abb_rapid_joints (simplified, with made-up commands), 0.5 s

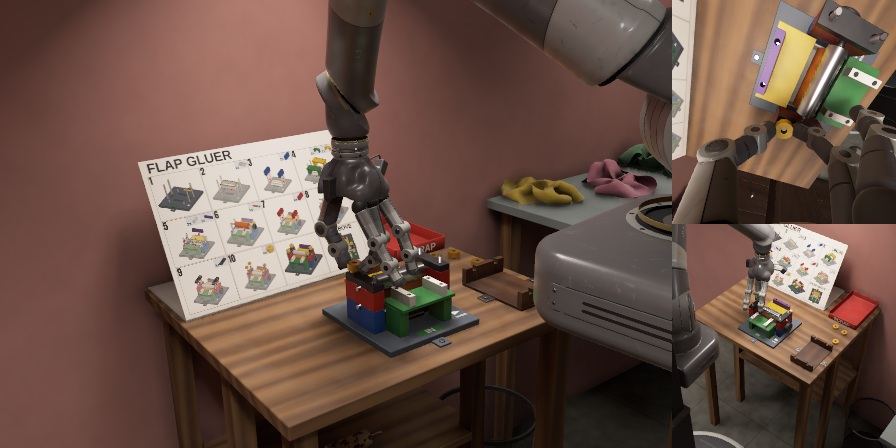R joints -41 49 -50 106 34 58 118, 589 30 122, -1 0 -100, -98 -22 1, 18, tips 0 -22 175, 30 94 176, 0 19 178, -30 105 172. Torso joints 797. Base. Camera -238 735 547, 74 -60 -32, -64 -77 -4
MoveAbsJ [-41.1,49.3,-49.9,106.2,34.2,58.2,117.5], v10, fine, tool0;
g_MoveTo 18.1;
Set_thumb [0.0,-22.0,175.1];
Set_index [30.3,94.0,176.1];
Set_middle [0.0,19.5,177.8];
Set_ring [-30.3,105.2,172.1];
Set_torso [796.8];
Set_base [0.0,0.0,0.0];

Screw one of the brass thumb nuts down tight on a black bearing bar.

MoveAbsJ [-50.0,60.9,-65.0,106.3,45.5,71.5,164.5], v150, fine, tool0;
g_MoveTo 3.5;
Set_thumb [0.0,-7.6,169.4];
Set_middle [0.0,-2.9,168.6];
Set_ring [-30.3,107.9,170.2];
Set_torso [798.1];
